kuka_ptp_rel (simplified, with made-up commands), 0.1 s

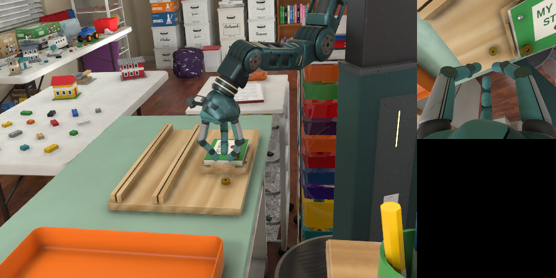R joints -118 25 77 -14 -63 -159, -139 460 883, 0 1 -100, 15 -99 -1, 24, tips 0 -20 152, 18 10 152, -18 10 152. Torso joints 755. Base. Camera -1093 686 1340, 90 -18 -39, -23 -97 -8

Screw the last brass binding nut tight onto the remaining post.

PTP_REL {A1 0.30, A2 -0.13, A3 -1.89, A4 -0.54, A5 1.49, A6 0.78}
GRIP(34.4)
SET_thumb({thumb_x 0.0, thumb_y 0.9, thumb_z 0.1})
